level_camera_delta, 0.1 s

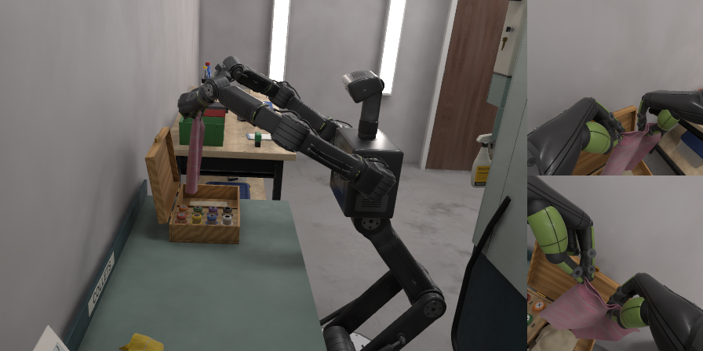R -218 422 1709, -10 99 -8, -99 -11 -5, 0, tips 15 38 125, 24 50 125, 6 51 127, -11 43 56, -22 42 51. L -219 392 1626, 3 74 67, 98 9 -15, 0, tips 15 -42 124, 24 -48 125, 5 -43 123, -10 -42 56, -22 -42 51. Base. Camera 792, 2 35 94, 100 -7 0

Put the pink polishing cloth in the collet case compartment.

R500501501498500499500t504537482i496486493m498481488r500500500l501500501 L500502501498500500500t504469484i494516492m499512492r500500500l501501501 B500500500
